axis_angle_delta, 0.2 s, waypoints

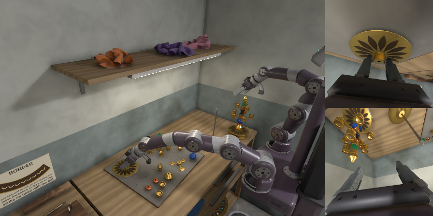R 372 -270 379, 59 -15 -79, 25 97 0, 94. L 704 479 33, 55 25 -80, -41 91 1, 41. Base. Camera -61 1011 843, 60 -67 -43, -74 -67 2

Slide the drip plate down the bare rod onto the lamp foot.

right position: 0.0 0.0 0.0
left position: 0.0 0.0 0.0; gripper: 0.1
